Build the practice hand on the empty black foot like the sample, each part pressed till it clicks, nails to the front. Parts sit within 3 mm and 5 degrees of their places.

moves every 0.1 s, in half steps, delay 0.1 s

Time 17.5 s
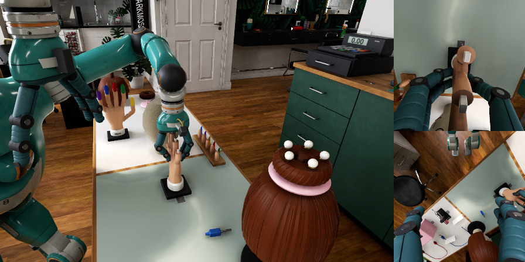C528 R443549336500600500533499595126t500425646i512574647m488574647e396509281 L481603400501600500407500464016t500517645i512483646m488484646e453533469

L502530500
L502536500
L502536502
hold
hold
L502524500
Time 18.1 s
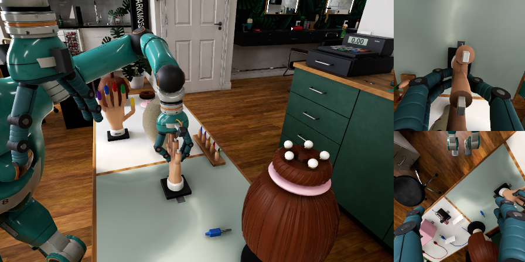C528 R443549336501600500533499595126t500425646i512574647m488574647e396509281 L481603400502600499407501464016t500517644i512483646m488483645e453533469

L502514500
L502504500
L502494500
L502494500
hold
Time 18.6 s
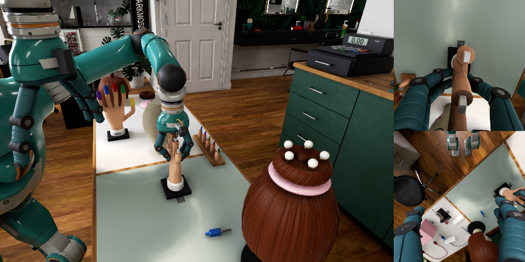C528 R444549336500600501533499594126t500425646i512574647m488574647e396509281 L481603400500600500407500464017t500517645i512483646m488484646e453533469

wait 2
Lt500479490i500516494m500516494
Lt500492497i500505498m500505498
Lt500501500i500499500m500499500
Lt500502500i500498500m500498500
Lt500502500i500497500m500497500
Lt500502500i500496500m500496500
Lt500502499i500497500m500497500
